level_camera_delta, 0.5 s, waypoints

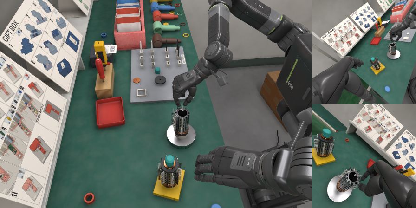R 73 671 610, -9 100 -5, -98 -9 -19, 3, tips 16 33 124, 16 57 125, 7 44 64, -10 42 56, -22 41 51. L 144 507 250, 8 98 16, 89 0 -45, 96, tips 15 12 123, 21 -106 124, 4 -106 125, -13 -107 122, -28 -104 102. Base. Camera 840, -3 74 67, 100 3 0

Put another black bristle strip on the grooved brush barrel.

R500484505500500500502t500499500i499505500m500497507r500498509l501497506 L500500500 B500500500
